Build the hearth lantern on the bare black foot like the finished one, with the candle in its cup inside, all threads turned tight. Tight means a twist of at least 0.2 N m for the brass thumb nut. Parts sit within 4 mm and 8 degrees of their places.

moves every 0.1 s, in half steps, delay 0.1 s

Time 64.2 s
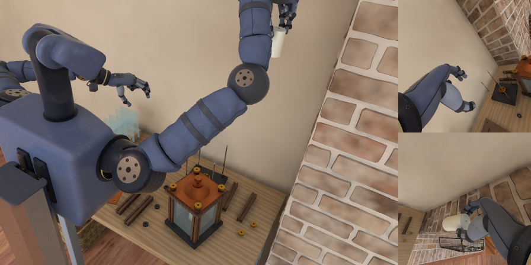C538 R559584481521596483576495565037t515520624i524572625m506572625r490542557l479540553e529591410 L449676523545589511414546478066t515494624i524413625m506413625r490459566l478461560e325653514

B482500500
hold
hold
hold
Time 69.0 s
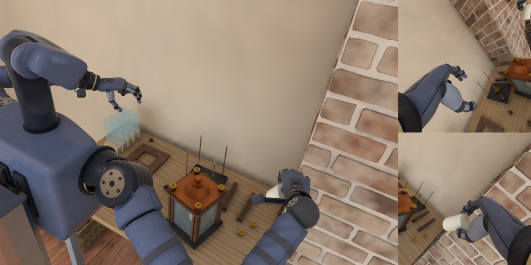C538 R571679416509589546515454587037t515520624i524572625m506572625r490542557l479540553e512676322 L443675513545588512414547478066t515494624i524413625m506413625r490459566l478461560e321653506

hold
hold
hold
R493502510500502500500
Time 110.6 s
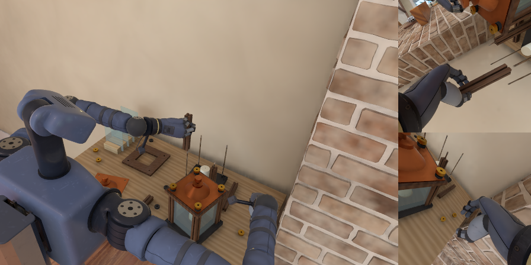C538 R564740441501600506519494598038t515520624i524573626m506573626r490540566l479539559e536681340 L500698515547523585412498548018t515470624i523437625m505437625r490458556l479462554e384689519

L500512500
hold
hold
hold
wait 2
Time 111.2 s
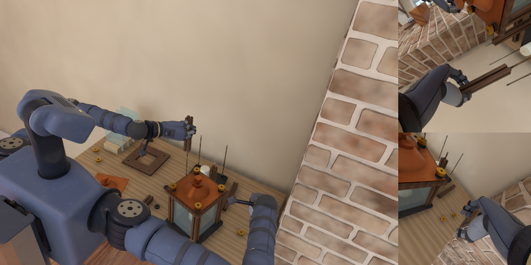C538 R564740441501600506519494598038t515520624i524573626m506573626r490540566l479539559e536681340 L500700515547522586412498548018t515470624i523437625m505437625r490458556l479462554e384691519

hold
L500500503
L502502504
L502504504
L500504503
L500502503
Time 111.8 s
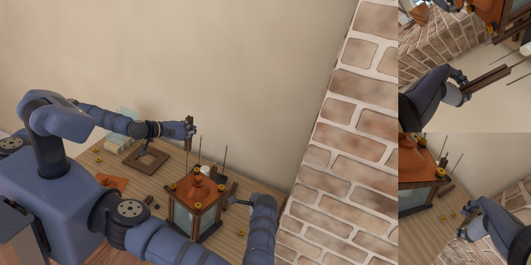C538 R564740441501600506519494598038t515520624i524573626m506573626r490540566l479539559e536681340 L500701516547522586412498548018t515470624i523437625m505437625r490458556l479462554e384691519

hold
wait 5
L498500499
L498502499
L500506500
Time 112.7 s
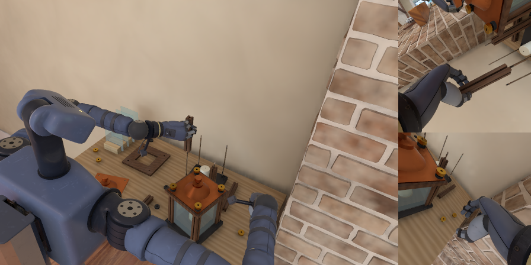C538 R564740441501600506519494598038t515520624i524573626m506573626r490540566l479539559e536681340 L500701516547522586413498548018t515470624i523437625m505437625r490458556l479462554e384691519

L499508502
L500508500
L500508500
L500508500
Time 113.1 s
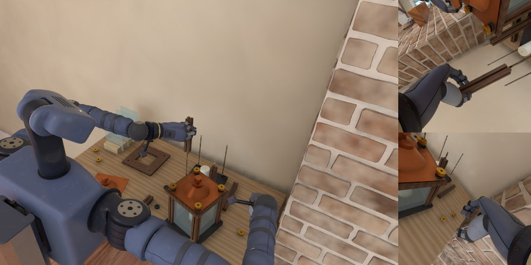C538 R564740441501600506519494598038t515520624i524573626m506573626r490540566l479539559e536681340 L500702516547522586412498548018t515470624i523437625m505437625r490458556l479462554e384692519

L498508499
L498508499
hold
L499502502
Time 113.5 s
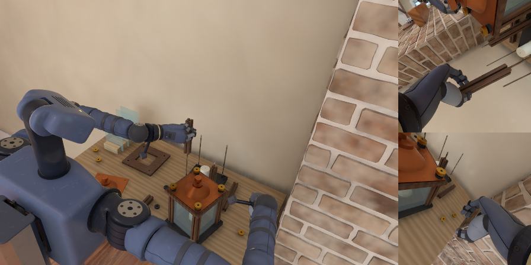C538 R564740441501600506519494598038t515520624i524573626m506573626r490540566l479539559e536681340 L500704516547522586412498548018t515470624i523437625m505437625r490458556l479462554e384694519

hold
hold
L500498500
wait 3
L500504500
L500512500
